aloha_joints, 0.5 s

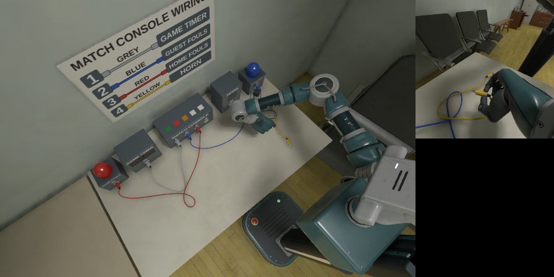R joints 92 21 -112 82 -77 116 55, 483 -160 86, 13 -49 -86, -96 -28 2, 1, tips 18 34 106, 19 56 108, 6 45 64, -10 43 56, -22 42 52. Torso joints 614. Base. Camera 255 325 1042, 33 -20 -92, -60 -80 -4
[1.601, 0.371, -1.946, 1.435, -1.344, 2.027, 0.952, 0.01, 0.018, 0.034, 0.106, 0.019, 0.056, 0.108, 0.006, 0.045, 0.064, -0.010, 0.043, 0.056, -0.022, 0.042, 0.052, 0.614, 0.000, 0.000, 0.000]

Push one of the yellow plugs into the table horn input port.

[1.758, 0.241, -2.189, 1.548, -1.497, 1.795, 0.498, 0.00, 0.018, 0.039, 0.104, 0.020, 0.051, 0.105, 0.006, 0.045, 0.063, -0.010, 0.042, 0.056, -0.021, 0.041, 0.051, 0.614, 0.000, 0.000, 0.000]
